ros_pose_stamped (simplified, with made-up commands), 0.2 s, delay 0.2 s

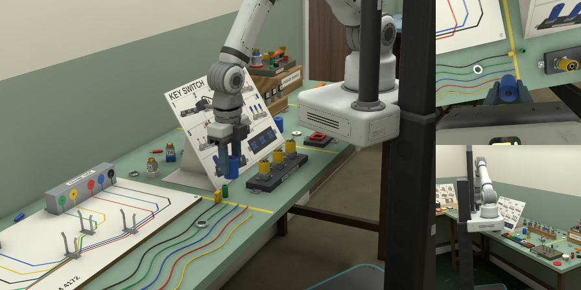R 1 542 121, 0 0 -100, 31 -95 0, 36. Base. Camera -1121 1277 683, 79 -50 -35, -55 -83 -6
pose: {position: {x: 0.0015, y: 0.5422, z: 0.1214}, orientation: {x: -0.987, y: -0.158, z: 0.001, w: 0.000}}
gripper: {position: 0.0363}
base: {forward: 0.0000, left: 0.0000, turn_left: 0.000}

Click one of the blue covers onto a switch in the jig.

pose: {position: {x: 0.0509, y: 0.4334, z: 0.1287}, orientation: {x: -0.981, y: -0.195, z: 0.003, w: -0.005}}
gripper: {position: 0.0257}
